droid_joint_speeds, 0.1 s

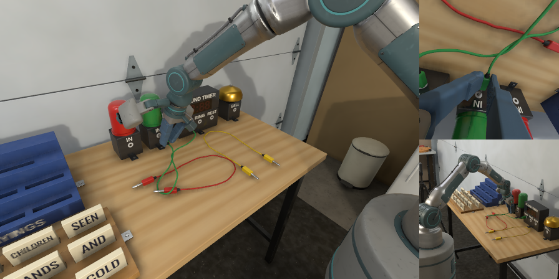R joints -42 47 82 0 30 19, 575 491 60, 27 25 -93, -40 91 12, 13. Torso joints 119. Base. Camera -51 550 471, 79 -28 -55, -31 -95 4

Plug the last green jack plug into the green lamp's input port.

[0.03, 0.10, -0.21, 0.02, 0.11, -0.04, 1.00, 0.000, 0.000, 0.000, 0.00]
